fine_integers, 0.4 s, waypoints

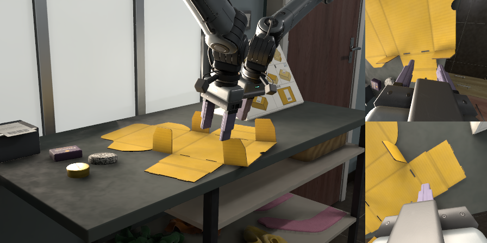R 242 -3 72, 31 0 -95, 2 -100 1, 0. L 105 222 95, 21 0 -98, -98 -3 -21, 60. Base. Camera -664 906 384, 77 -58 -25, -60 -80 1
24219,-319,7213,30992,342,4911,0,10530,22228,9541,-21407,20819,-2318,5979,0,0,0

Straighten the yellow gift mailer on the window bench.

21498,-2435,8229,31113,596,4278,40,13114,20562,11116,-22471,20409,-2574,5978,4,0,-4
